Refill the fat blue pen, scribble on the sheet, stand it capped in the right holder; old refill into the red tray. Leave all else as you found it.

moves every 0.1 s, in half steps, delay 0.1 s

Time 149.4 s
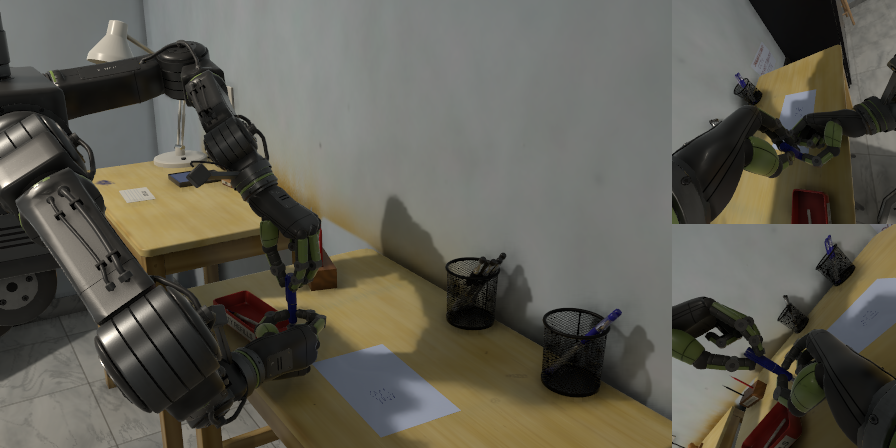C519 R486616494503497600600499497002t517533607i519555608m506545563r490543556l478542551e462573392 L484603493501600495413504549005t515464623i524444625m506444625r490458556l478459551e434535577

hold
hold
Rt501506497i502492495
R498496502t500502499i500497498 L498500502
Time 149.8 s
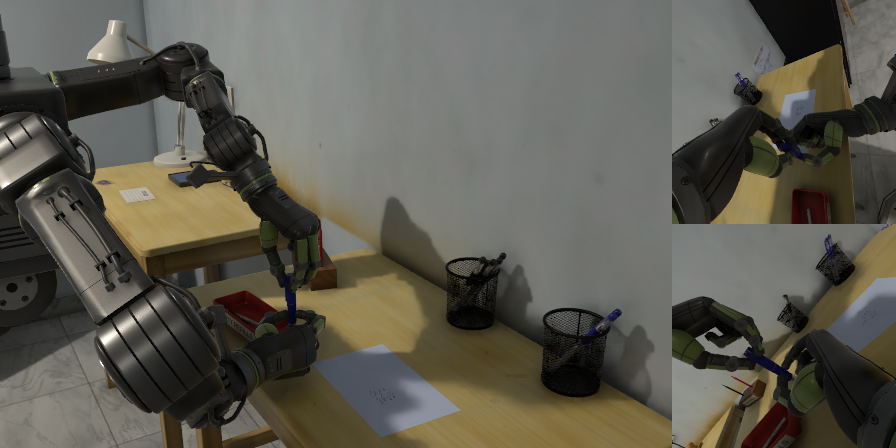C519 R486616494503497600600499497002t517533607i519555608m506545563r490543556l478542551e462573392 L484603493501600495413504549005t515464623i524444625m506444625r490458556l478459551e434536577

R498496504t500499500i500501500
R497498506t500496500i499503500
Rt500494500i500505500
Rt500494501i499509500m500499505r500498504l500498504
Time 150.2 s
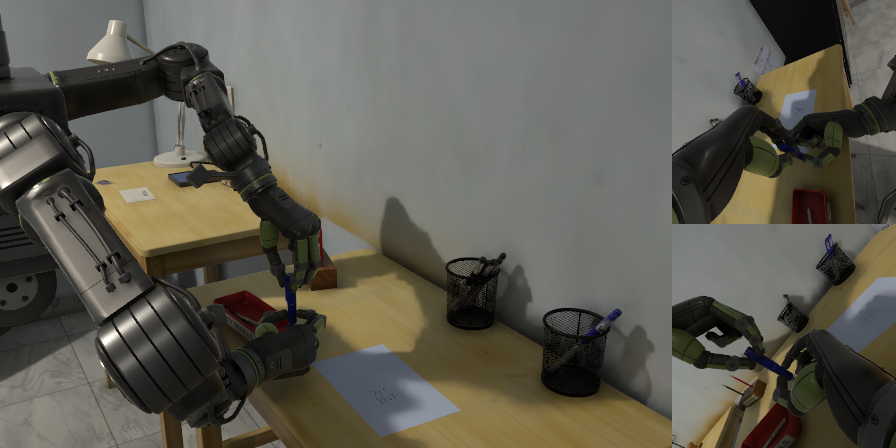C519 R486616495503497600600499497005t517531607i519557608m506545563r490543556l478542551e462573392 L484603493501600495413504549005t515464623i524444625m506444625r490458556l478459551e434536577

Rt500499499i499507499m500500506r500499504l500499503
Rt500502499i499503499m500500506r500498507l501498506
Rt500506499i500495500m500499507r500499507l501499506
Ri500495500r500499506
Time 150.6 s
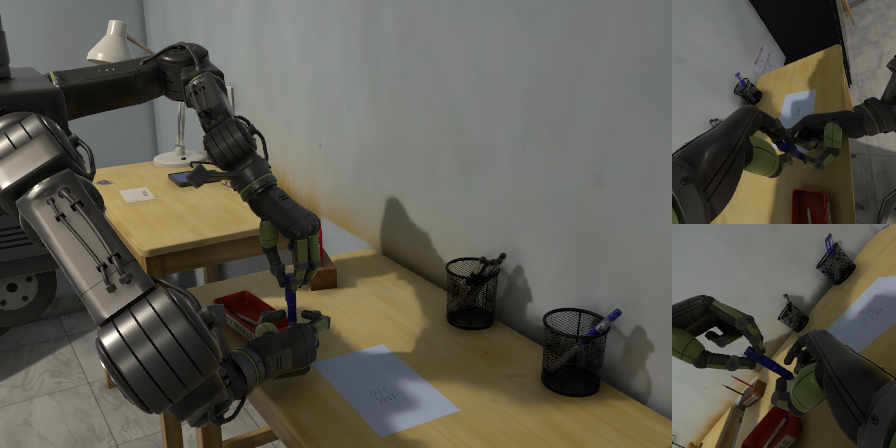C519 R486616495503497600600499497011t517529607i518564608m506545569r490541561l479540555e462574392 L484603493501600495413504549005t515464623i524444625m506444625r490458556l478459551e434536577

R496498502t500505500i500495500
Rt500498500i500495500
Ri500495500
R498496500i500495500
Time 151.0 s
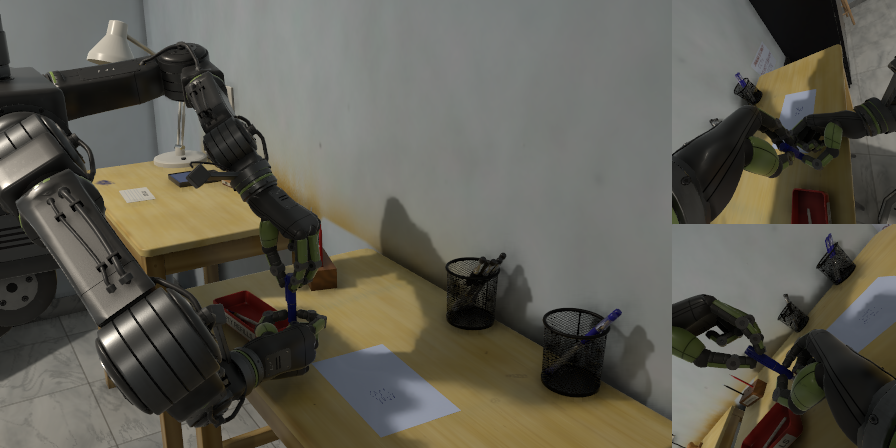C519 R486616495503497600600499497004t517532607i518558608m506543574r490540566l479539559e462574392 L484603493501600495413504549005t515464623i524444625m506444625r490458556l478459551e434536577

Rt501504498i501496497
R496496502t502514494i503489492m500500498r500500497l500500498
Rt502521489i504483487m500500497
Rt503520489i503482487m500500497l501500497
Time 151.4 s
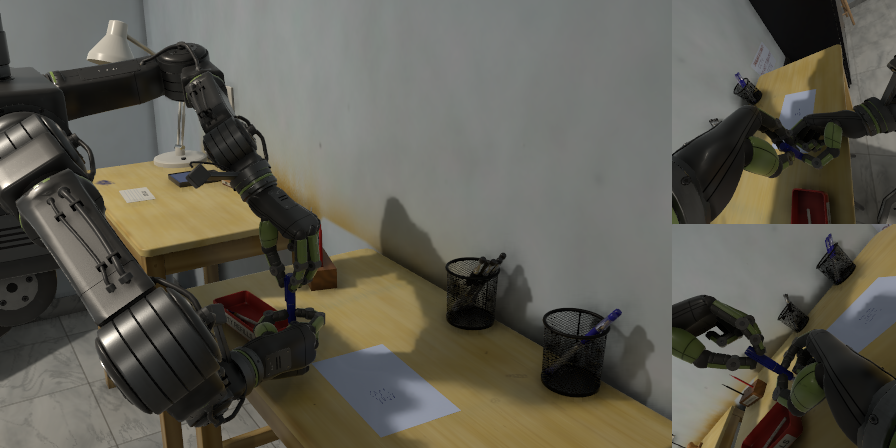C519 R486616495503498600600500497001t518533605i522556607m506543573r490540565l479539558e462573392 L484603493501600495413504549005t516464624i524444625m506445624r490458556l478459551e434536577

Rt502521488i500480485m500500497r500500497
Ri503479485m500500497l501501498
Rm500500497r500500497l500500498
Rm500500497r500500497l500500498 L498498500t500494498i500503499m500503499
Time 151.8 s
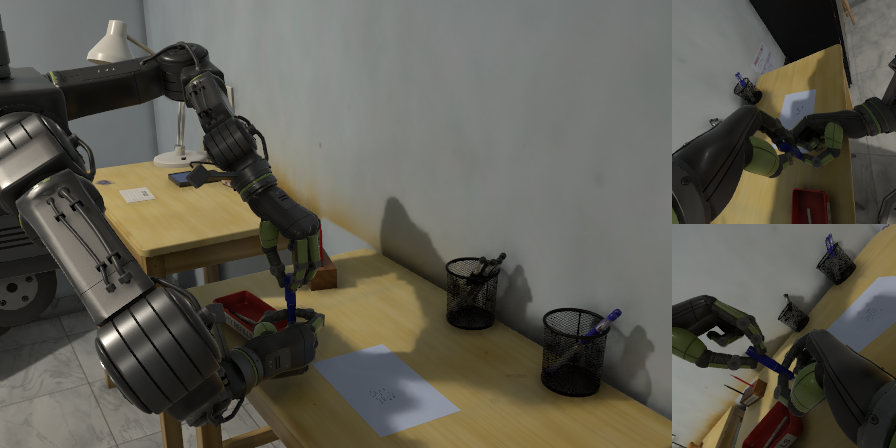C519 R486616495503497600600499497000t517535606i519556608m507544569r490540561l479540556e462573392 L484603493501600495413504549005t516464624i524444625m506445624r490458556l478459551e434536577

Lt501500500i500500501m500501500
Rm500500497r500501497l500501498 L498496500t500502500i500498500m500498500
L498494500t500504500i500496500m500496500
L498488500
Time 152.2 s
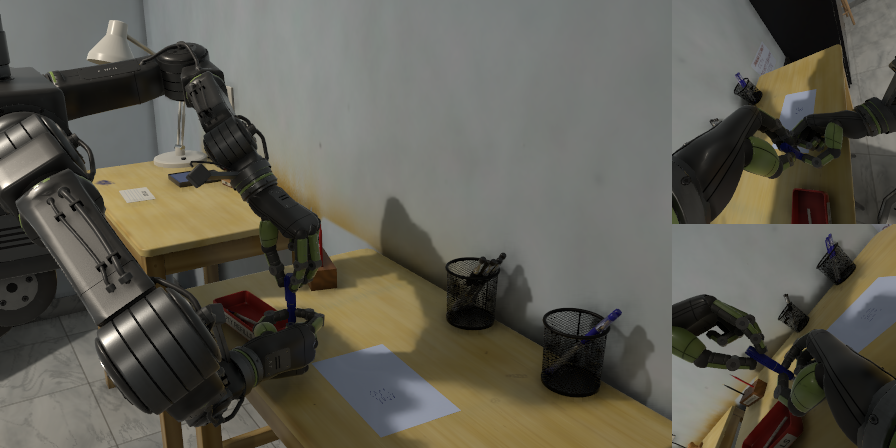C519 R486616495503497600600499497000t517535606i519556608m507544566r491541558l479540553e462573392 L484603493501600495413503549009t516466624i524442625m506443625r490458556l478459551e434536577

Rt503520487m500501498r499501499l500501498 L498478500
L498470502t499500500i500498500m500497500r500501502l500501501
L498468502i500498500m500497500r500501504l500501503
Rm500501499r500501499 L498476502t500500501i500498500m500497500l501503504
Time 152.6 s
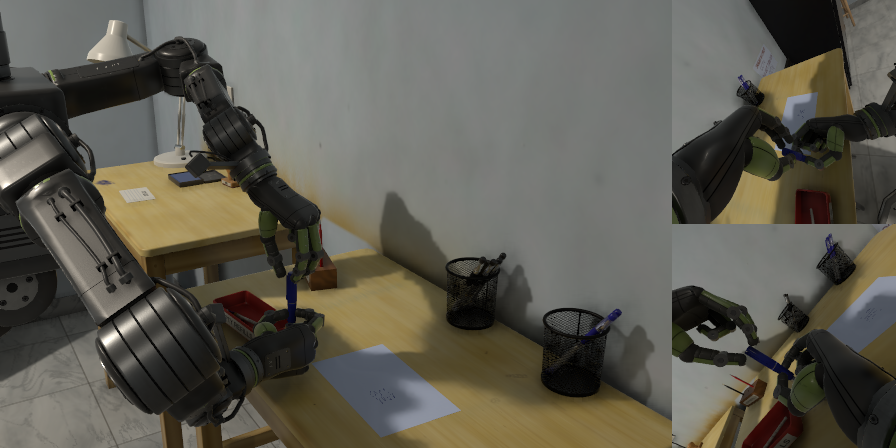C519 R486616495503497600600499497000t518535606i519556608m507544563r490542557l478541551e462574392 L484598493501600495413504549015t515469624i524439625m506439625r490459557l478459551e434533577

L498486502r500501507l501501506
Lt500501500r500501505l500500504
Lt500501500r500500504l500500503
Lr500500502l500500502
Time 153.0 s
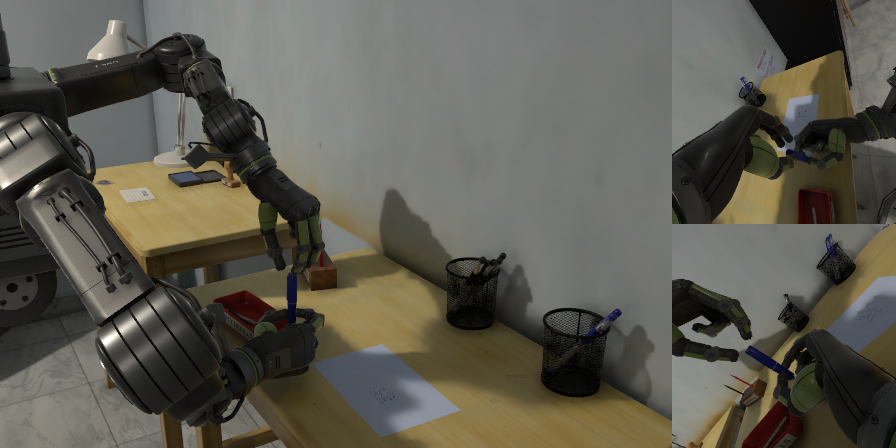C519 R486616495503497600600499497001t518535606i519556608m507545563r490542556l478541551e462574392 L484596493501600495413504549017t515469624i524437625m506437625r490460564l478461557e434532578

Lr500500502
Ll501500502
L496498502
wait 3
R498498502509500493500 L500496500506500501500t500495500i500505500m500504500
R498500502515500485500 L500492500512500503500e508494479
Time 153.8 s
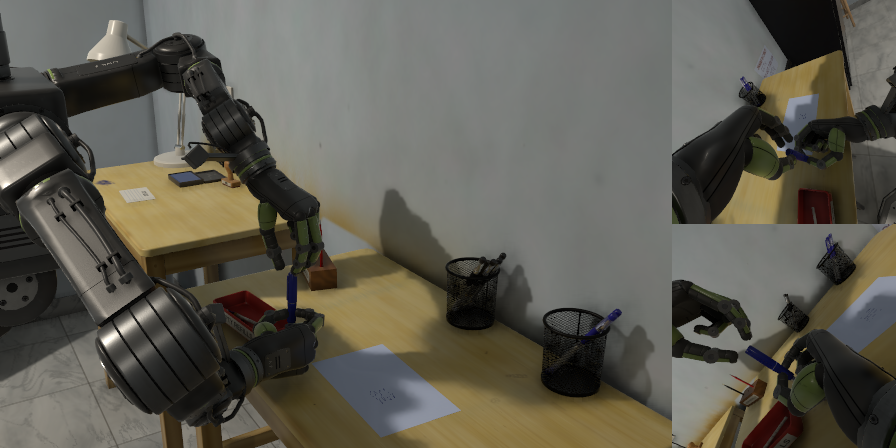C519 R486616495503497600600499497001t518535606i519556608m507545563r490542556l478541551e462574392 L484596493501600495413504549018t515470624i524437625m506437625r490460566l479461560e433532578

R498500500511500489500 L498494500510500503500t500495500i500505500m500504500e507504485
R498498500 Lt500495500i500505500m500504500e504514496
Lt500496500i500505500m500504500e504520500
Lt500496500i500505500m500504500
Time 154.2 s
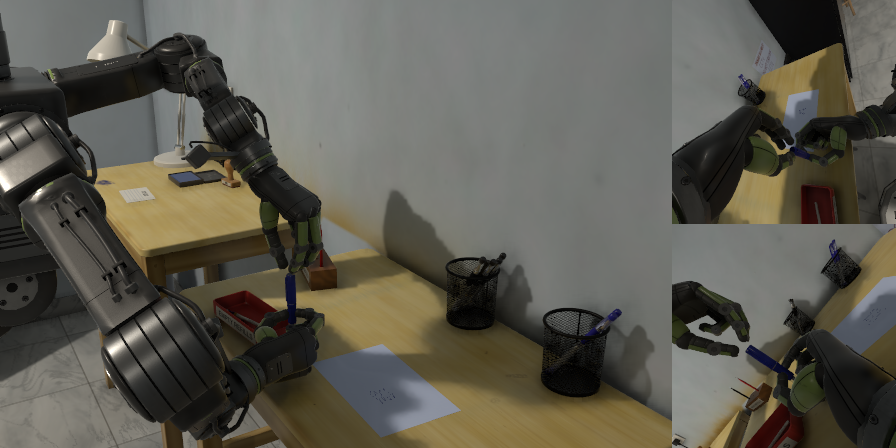C519 R486616495502490599600493497001t518535606i519556608m507545563r490542556l478541551e462577394 L485595493499600501413499549007t515464624i524443625m506442625r490460566l479461560e434532576

L498504500t500495500i500505500m500504500e504524498
L498510500t500495500m500504500e504530498
L498514502t500498500i499502500m499500500e502528502
L496512502t501489496i498506498m499505498r500500499l500500499e502528502
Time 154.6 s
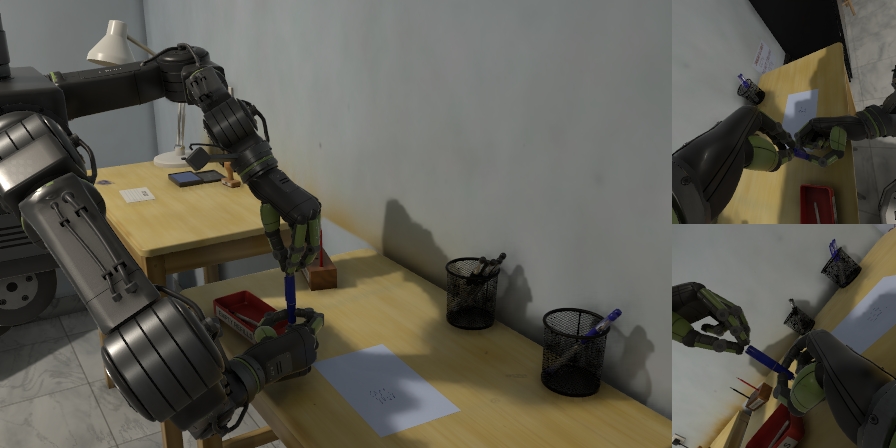C519 R486616495502490599600493497001t518535606i519556608m507545563r490542556l478541551e462577394 L485597494499600501413499549000t515459625i524448626m506447625r490460566l479461560e435537576

L496516502t503474488i496513494m499511495r500500497l500500497e502532502
L496522502t506462478i494520490m499517491e502532500
L498526502t506463477i494520489m499516490r500500497l501500497e502530498
L498532504r500500497l501500497e504530498
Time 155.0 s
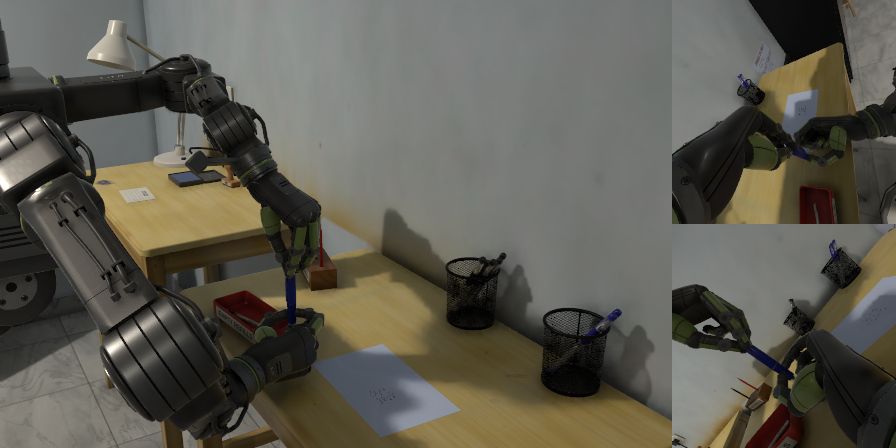C519 R486616495502490599600493497001t518535606i519556608m507545563r490542556l478541551e462577394 L485597493500600500413500549000t515455623i524450626m506450624r490460564l479461558e435542577

Lm499514491e500528500
L497530506r500500497l500500498
Lr500500497l500500498
Ll500500498
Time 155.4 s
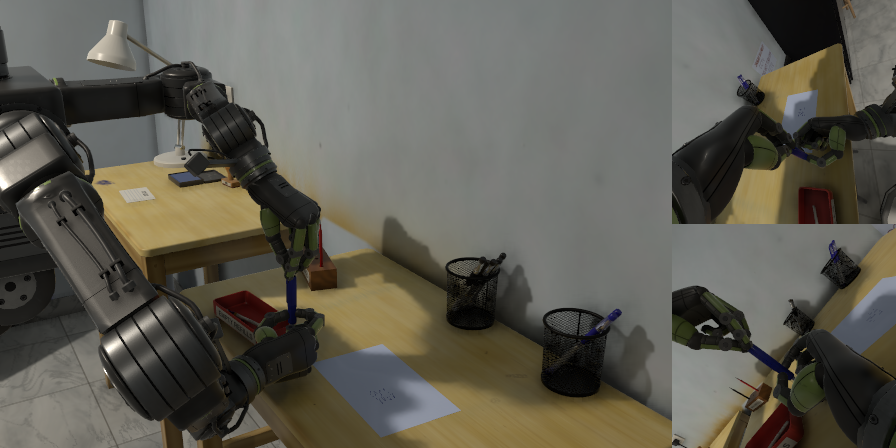C519 R486616495502490599600493497001t518535606i519556608m507545563r490542556l478541551e462577394 L484598493501600499413501549000t515453623i524449626m505452623r491460561l479461555e435545577

Lr499499497l500499498
L497536506
L497540506e500534498
Lt506466479r500499499l500499499
